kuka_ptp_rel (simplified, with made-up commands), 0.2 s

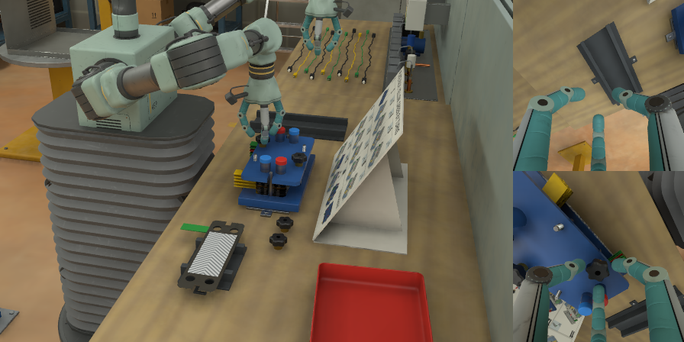R joints 117 30 -100 117 -98 97 125, 408 -94 112, 3 4 -100, -33 94 3, 43, tips 0 -29 147, 26 15 146, -25 15 147. L joints 127 41 -103 86 -110 130 -93, 492 266 237, 0 0 -100, 0 -100 0, 44, tips 0 30 147, 26 -15 146, -26 -15 146. Torso joints 248. Base. Camera 684 -1395 692, -19 87 -46, 97 22 1

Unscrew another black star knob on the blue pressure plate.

R: PTP_REL {A1 -0.99, A2 -0.03, A3 0.63, A4 0.45, A5 -1.25, A6 0.52, A7 13.44}
L: GRIP(44.0)
